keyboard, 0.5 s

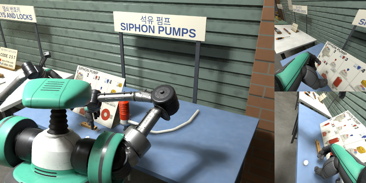R -259 709 1090, 1 100 -1, -35 1 94, 30, tips 15 24 124, 24 69 125, 7 70 125, -10 40 66, -21 39 60. L -408 525 1227, 63 71 32, 45 0 -89, 34, tips 15 -13 125, 15 -81 126, 6 -43 74, -10 -40 66, -21 -39 59. Base. Camera 786, -2 44 90, 100 4 0

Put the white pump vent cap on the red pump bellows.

R> a12 f26 s4 q9 x1
